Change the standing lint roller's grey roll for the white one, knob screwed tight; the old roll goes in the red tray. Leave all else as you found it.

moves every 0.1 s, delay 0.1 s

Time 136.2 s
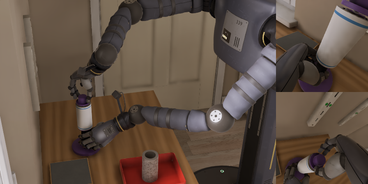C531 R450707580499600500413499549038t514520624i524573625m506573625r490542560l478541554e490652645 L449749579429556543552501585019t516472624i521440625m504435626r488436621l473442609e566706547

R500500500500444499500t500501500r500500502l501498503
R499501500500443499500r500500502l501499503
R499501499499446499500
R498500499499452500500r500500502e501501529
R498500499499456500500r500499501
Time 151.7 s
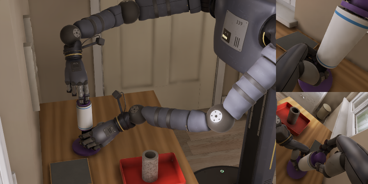C531 R450707579500600501516500401023t515529623i525567625m506568624r490540563l479539556e488660666 L449749579429556543552501585019t515472624i520440625m503435626r489436622l473442609e566706547

R499500501500542501500t502521493i497486496m499488496r500500497l500500498
R498500501500541501500t501518495i497488497m499489497l500500498 Lt501469488i500513495m501511496l499500500
R498501501500541500500t501516495i497489497m500491497r500501497l500501498e500497503
R498501501500542500500t501513496i498490497m500492497
R498501501500546500500t501511497i498491498m500493498l500501499
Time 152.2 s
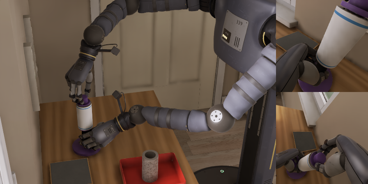C531 R451707579500600500443500418023t515529624i524567625m506567625r490540559l479540553e488656676 L449749579429556543552501585019t515472624i521440625m504435626r489436622l473442609e566706547

R498501501501550500500r500501499l500501499
R498501501501553500500t500514496i498490497m500492497e499498462
R497501500501555500500t500515496r500501499l500501499
R497501500501555501500r499501499
R498501501501555500500t500517495
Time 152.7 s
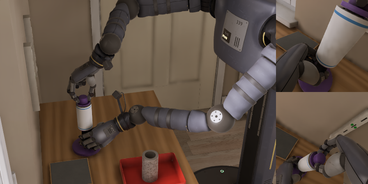C531 R451707579501600500400500495024t516527624i524566625m506566625r490542557l478541551e488657661 L449749579429556543552501585019t515472624i521440625m504435626r489436622l473442609e566706546

R498501501500555500500t501519494e513501447
R497501501500554500500
R497500501501547500500t501520494
R497501501501540500500t502520494i498491498
R497501501500535500500e521489458
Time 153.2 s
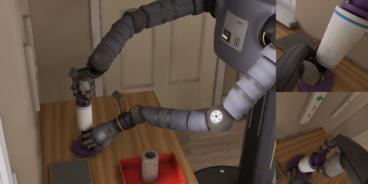C531 R451707579500600500440500580024t514527624i524565625m507566624r489542556l478542551e496658633 L449749579429556543552501585019t515472624i521440625m504435626r489436622l473442609e566706546

R498500502500524500500
hold
Rt503518495i499493498m499494498
hold
Rt502514497i499494499m500495499 Lr500505498l498500500
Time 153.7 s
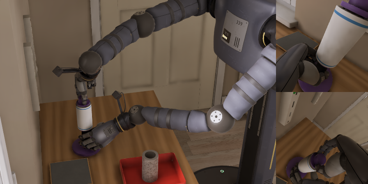C531 R450707579500600500471499596024t514527624i524565625m506566624r489542556l478542551e502655621 L449749579429556543552501585019t515472624i521440625m504435626r489436622l473442609e566706546

R498501501500498500500t501506499i499498500m500498500
R498501501500496500500t499500500i500501500m501501500
R498501502499490499500t500499500i500502500m500502500e489496516
R498501502499482499500t500498500i500503500m500504500
R498501501500472499500t500497500i500504500m500505500
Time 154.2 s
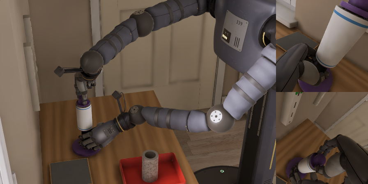C531 R450707579499600500465499593028t514524625i524566625m506567625r489542556l478542551e500655624 L449749579429556543552501585019t516472624i521440625m504435626r488436621l473442608e566706546

R499502500500462499500t499498499i500506500m500505500r500500503l500499503e480498542
R499502500500453499500t500498499r500499504
R500501501500447499500t500499500r501497504l501498506e481493554
R500500501500444499500r500499505l501499503
R500501501500443499500r500499505l500500503
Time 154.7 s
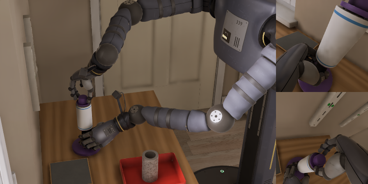C531 R450707579500600501411499546038t515520624i524573626m506573625r490541560l478540554e490653646 L449749579429556543552501585019t516472624i521440625m504435626r488436621l473442608e566706547

R500501500499443499500r500500504l500500502
R499501499499444499500
R498500500499448500500r500500502l501500501
R498500500499453500500m500501500r500500501l501500501
R498500499499456499500e501498517
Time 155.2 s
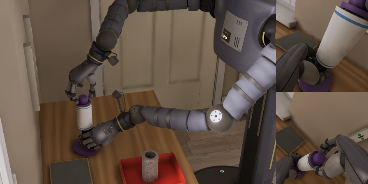C531 R450707580500600501420500441038t514520624i524573626m506573625r490540566l478540558e488653674 L449749579429556543552501585019t516472624i521440625m504435626r488436621l473442608e566706547

R498500498499459499500
R497500499499461500500l500499501
R498501500499461500500 Li499514495r500504499l497499500
R498501499500460500500
R498501499500460500500
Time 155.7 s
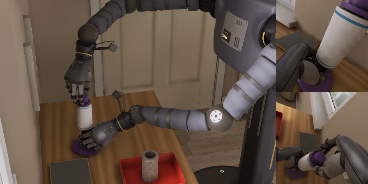C531 R450707580500600500475500403038t514520624i524573626m506574625r490540566l479539559e488655675 L449749579429556543552501585019t516472624i521440625m504435626r488436621l473442608e566706547

R498501498500459500500
R498501499500458500500
R499502499500459500500
R499501499500472500500
R499500499501488500500
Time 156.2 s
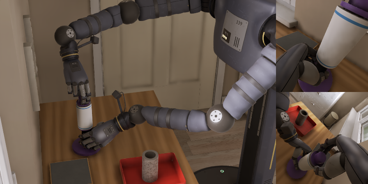C531 R450707580500600500547500412038t514520624i524573626m506574625r490540566l478539559e489658656 L449749579429556543552501585019t516472624i521441625m504435626r488436621l473442608e566706547

hold
hold
hold
hold
R499501499t500507500i500494500m500494500
R499501499500501500500t500511500m500489500
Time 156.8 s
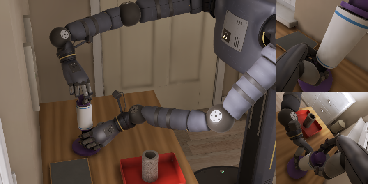C531 R450707580500600500557500418038t515520624i524573626m506574625r490540566l478539559e490657650 L449749579429556543552501585019t516472624i521441625m504435626r488436621l473442608e566706547

R500502499500502500500t500505500i500494500m500493500
R499502499500503500500t500505500i500500499m500501500
R499502500500504500500t501508498i499495499m500496499
R499501500500507500500t503524491i498487496m499488495r500500498l501501498
R499501500500512500500t504530488i498483495m499484493r500500497 Lt501470488i499513495
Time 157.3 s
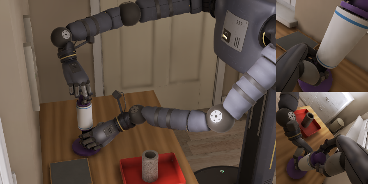C531 R450707579500600500552500415025t514528624i524568625m506568625r490540566l479539559e489658654 L449749579429556543552501585019t515472624i521441625m504435626r488436621l473442608e566706547

R499501500500518500500l501500497
R499501500500529500500m500485494r500500497l501500498
R499501500500540500500r500500497l500500498e498497542 Lt501469488l498499501
R500500500499543500500r500500497l500500498
R500501499499541500500t505530488i497483495m499485494r500500497l500500498
